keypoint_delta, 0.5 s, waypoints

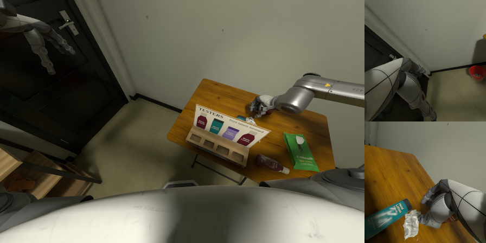R 401 536 409, 5 100 -1, -2 1 100, 30, tips 15 28 134, 25 73 135, 6 74 135, -11 74 131. L -421 237 412, 0 100 0, 7 0 -100, 104, tips 9 10 133, 25 -112 135, 6 -113 135, -11 -113 131. Base. Camera 637, 0 84 55, 100 0 0

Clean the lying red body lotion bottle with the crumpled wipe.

R510538496506499495509499504t500500500i500500501m500500500r500500500 L500500500 B500500500
